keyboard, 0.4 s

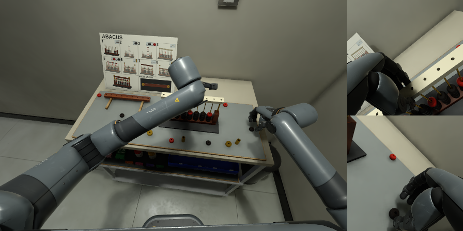R 371 573 398, 1 100 1, -5 -1 100, 34, tips 16 21 124, 26 72 125, 6 72 125, -13 40 66. L 63 449 452, 1 100 2, -16 2 -99, 20, tips 17 -28 123, 25 -64 124, 6 -64 124, -13 -42 57. Camera 635, 0 79 62, 100 0 0

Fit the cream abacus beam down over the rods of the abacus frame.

L> f17 w1 x15
